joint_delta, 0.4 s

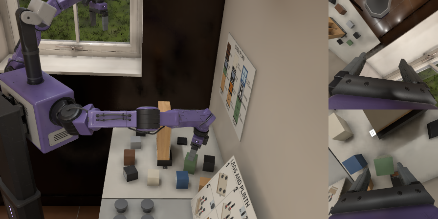R joints 111 57 41 63 -30 -89 82, 538 -494 112, -9 15 -98, 88 47 0, 76. L joints 153 3 18 44 45 -144 68, 526 201 565, 0 0 -100, 0 100 0, 94. Torso joints 828. Base. Camera -461 -1190 1069, 64 57 -51, 69 -72 5

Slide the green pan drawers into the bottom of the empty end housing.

R465493494500494557487500 L501500500501500501500500 B500500500
